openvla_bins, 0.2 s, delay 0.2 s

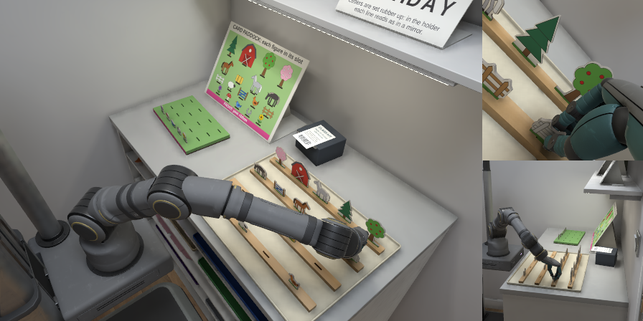R 265 222 831, 8 69 71, 81 -47 36, 0, tips 13 33 104, 19 43 106, 4 44 105. Base. Camera 769, -1 -73 -68

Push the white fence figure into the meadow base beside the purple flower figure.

128 123 123 128 128 128 0 128 128 128 128 128 128 128 128 128 128 128 128
